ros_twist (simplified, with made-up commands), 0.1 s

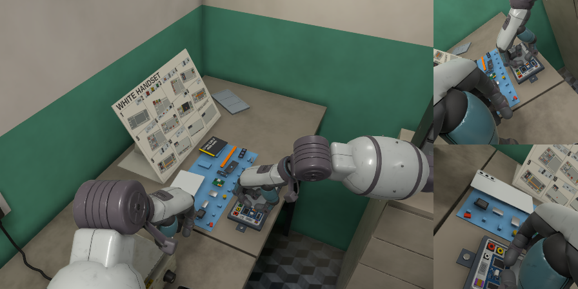R 563 -438 27, 0 3 -100, 100 -9 0, 0, tips 24 44 134, 27 72 136, 9 54 93. L 641 -190 154, 0 0 -100, -2 100 0, 30, tips 21 -33 153, 30 -83 155, 6 -83 154. Base. Camera 368 145 786, 35 -66 -66, -88 -47 0

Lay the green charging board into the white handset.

right_twist: {linear: {x: -0.004, y: -0.030, z: 0.009}, angular: {x: 0.00, y: 0.00, z: 0.00}}
right_gripper: {position: 0.000}
right_thumb: {thumb_x: 0.000, thumb_y: 0.000, thumb_z: 0.000}
right_index: {index_x: 0.000, index_y: 0.000, index_z: 0.000}
right_middle: {middle_x: 0.000, middle_y: 0.000, middle_z: 0.000}
left_twist: {linear: {x: 0.000, y: 0.000, z: 0.000}, angular: {x: 0.00, y: 0.00, z: 0.00}}
left_gripper: {position: 0.030}
left_thumb: {thumb_x: 0.000, thumb_y: 0.000, thumb_z: 0.000}
left_index: {index_x: 0.000, index_y: 0.000, index_z: 0.000}
left_middle: {middle_x: 0.000, middle_y: 0.000, middle_z: 0.000}
cmd_vel: {linear: {x: 0.000, y: 0.000}, angular: {z: 0.00}}
